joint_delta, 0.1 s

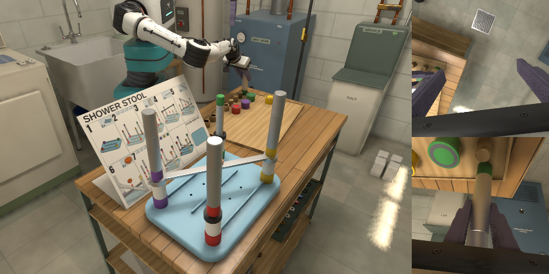R joints 71 21 -92 96 54 -45 27, 514 91 105, 36 55 -76, -84 55 0, 31. L joints -30 130 42 103 123 -86 36, 420 308 340, 0 0 -100, 0 100 0, 128. Torso joints 392. Base. Camera 504 -1269 618, -12 82 -55, 99 15 0

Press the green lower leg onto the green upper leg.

R500500500500500499500469 B500500500
